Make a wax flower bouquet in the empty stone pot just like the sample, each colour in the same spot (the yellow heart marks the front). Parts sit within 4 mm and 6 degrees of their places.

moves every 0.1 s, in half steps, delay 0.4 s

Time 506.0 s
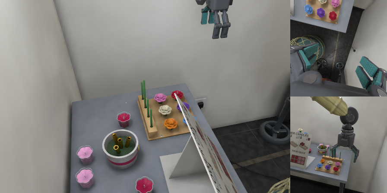C541 R561606466500600501484499599112e615491374

hold
R494492492e511496501
R482478479e528490502
R465478459e529490497
R445494436500498500492e523492496
R432510421e513496500
R428518419500498500474e504500502
R430520418498498501500e492504499
R430522418498498501460e489502509
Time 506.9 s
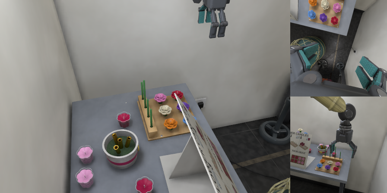C541 R556603459500600501484499599110e619490374

R428522419498498501471
R427522420498498501462
R428520419498498501500e468514490
R427518418498498501490e474506512
R428516422498498501500e472506516
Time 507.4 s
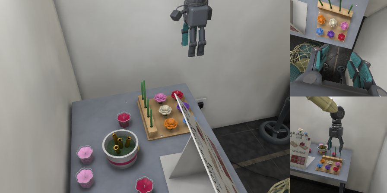C541 R537608437500600501482499598054e619490373

R427516420e465518496
R427516418497498500500e463518500
R427516418e461516507
R433518428498498501500e459518501
R444526440e462516511
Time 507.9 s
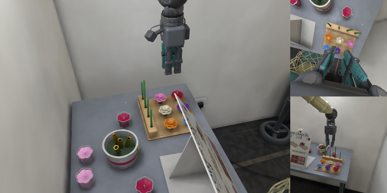C541 R515613414500600501480499598026e609495370

R460530456498498501500e469510522
R479528478
R495520494
R500508497
hold
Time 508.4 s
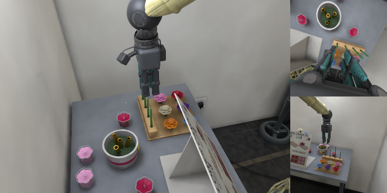C541 R499619396501600501478499598026e599499372

hold
R498504501
R497522500
R496542501
R497554503
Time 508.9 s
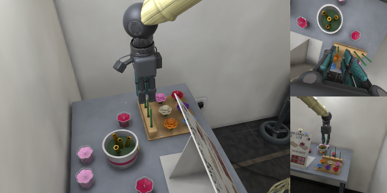C541 R498622395500600500478500598026e597500372

R498558501
R502558499
R502556499
R499550498e475518495
R502542499
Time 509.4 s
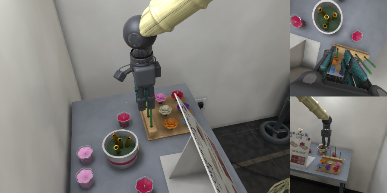C541 R497633396501600500478500598026e591503374

R502524499
hold
R500500500
R500500500501500502474
hold
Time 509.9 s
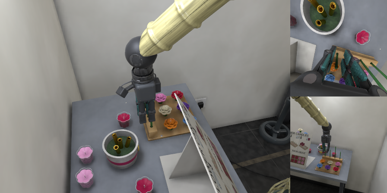C541 R497645395501600500478500598026e584508374

R500498500500500500500
hold
hold
R502500499
hold
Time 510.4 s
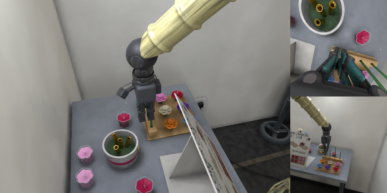C541 R497645396500600500478500598006e585508373

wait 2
R500478500
R500454500
R499436498
R496430493
R484434472506500498500e527490482
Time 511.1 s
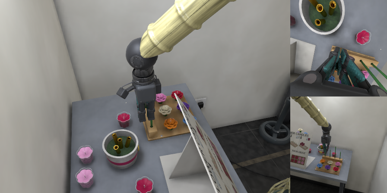C541 R497644395500600500478500598005e585507373

R468438451510500497500e513500478
R456452430513500494500e493510485
R447466422515500495500e475516498
R441474419515500495500e463524500
R438474419516500494500e458532494
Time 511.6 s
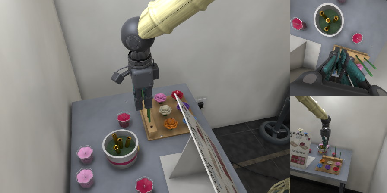C541 R495628392501600503478497598005e592503372

R438472419517500496500e454538486
R441474422516500497500e450542490
R446482430512500498500e453544485
R453492445509500498500e457542490
R470506465e464530501
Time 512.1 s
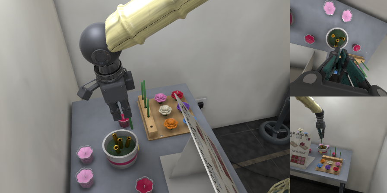C541 R479617368506598519478483596005e583511368

R485516486502500499500e477518510
R496512498e489508509
Re495502504
hold
R502500499
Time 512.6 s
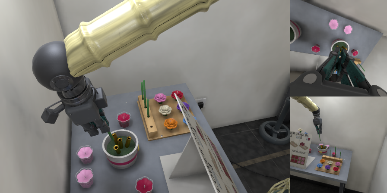C541 R468616356508596526478476594005e573520367

hold
R500500500
R500508503
R502526509
R503538510
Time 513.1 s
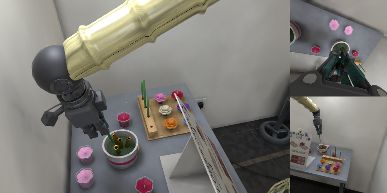C541 R468617356508596526478476595005e573520367

R505540512
R503536510
R505532509
R504530507
R504528507
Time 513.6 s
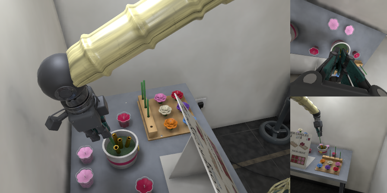C541 R469624358508596526477476595005e571521368

R504528507
R504526507
R502520506
hold
hold
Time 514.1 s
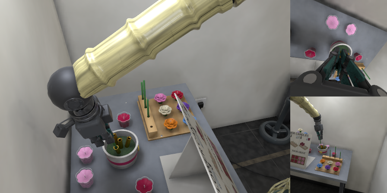C541 R470632360508596526477476595005e570523368

hold
R500498500500500500520
hold
hold
hold
hold
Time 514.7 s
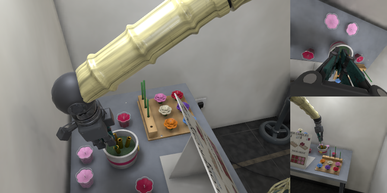C541 R470635361508596526478477595006e569524368

hold
R499480493
R497456487
R501436483
R508430485498500501500
R525440502494500502500
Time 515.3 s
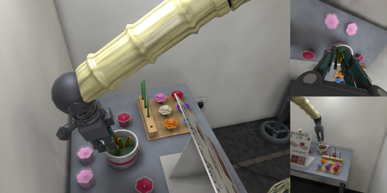C541 R470633361509596526478477595026e569523368

R545460525491500502500
R554486554491500502500
R554506575490500503500
R547516589487500503500
R542516596487500503500
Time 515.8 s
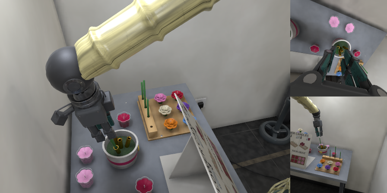C541 R475618360507597523478479595026e578514371

R536514598487500503500
R532514599487500503500
R531514597485500505500
R530520593487500503500
R527528577491500502500
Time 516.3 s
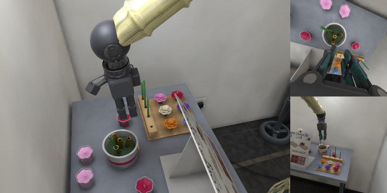C541 R487622384503599512478489597026e586502391

R521536556493500501500
R513536531496500501500
R507528515
R503514503
hold
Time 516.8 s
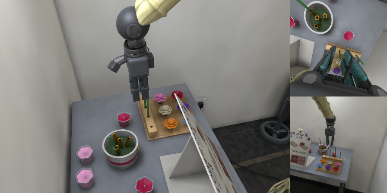C541 R494628406500600501478499598026e590499414

hold
hold
R500518497
R500534497
R499544498
R500544500
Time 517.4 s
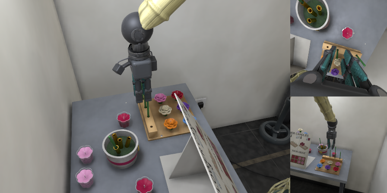C541 R495632408500600500478500598026e588500415

R502538499
R502530499
R499516498
R500506500
hold
